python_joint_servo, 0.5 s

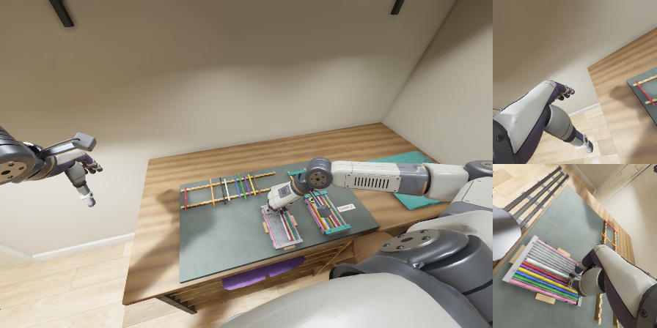R joints 19 80 -46 126 81 -45 -37, 369 -277 855, 6 -12 -99, 32 94 -9, 0, tips 15 36 125, 16 53 126, 6 44 71, -10 41 64, -22 40 58. L joints 89 55 -80 118 61 -82 64, 546 201 1069, 0 0 -100, -100 0 0, 96, tips 15 12 123, 21 -106 124, 4 -106 125, -13 -107 122, -28 -104 102. Torso joints 717. Base. Camera 123 -34 1430, 64 -30 -71, -42 -91 0
right.servo_j([0.330, 1.400, -0.803, 2.191, 1.406, -0.779, -0.642])
right.gripper.move(0.000)
right.move_thumb(0.015, 0.036, 0.125)
right.move_index(0.016, 0.053, 0.126)
right.move_middle(0.006, 0.044, 0.071)
right.move_ring(-0.010, 0.041, 0.064)
right.move_little(-0.022, 0.040, 0.058)
left.servo_j([1.546, 0.952, -1.389, 2.061, 1.057, -1.426, 1.113])
left.gripper.move(0.096)
left.move_thumb(0.015, 0.012, 0.123)
left.move_index(0.021, -0.106, 0.124)
left.move_middle(0.004, -0.106, 0.125)
left.move_ring(-0.013, -0.107, 0.122)
left.move_little(-0.028, -0.104, 0.102)
torso.move(0.717)
base.move(0.000, 0.000, 0.000)

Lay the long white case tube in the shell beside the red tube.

right.servo_j([0.308, 1.400, -0.816, 2.192, 1.365, -0.747, -0.621])
right.move_thumb(0.015, 0.041, 0.125)
right.move_index(0.016, 0.052, 0.126)
right.move_ring(-0.010, 0.040, 0.064)
right.move_little(-0.021, 0.040, 0.057)
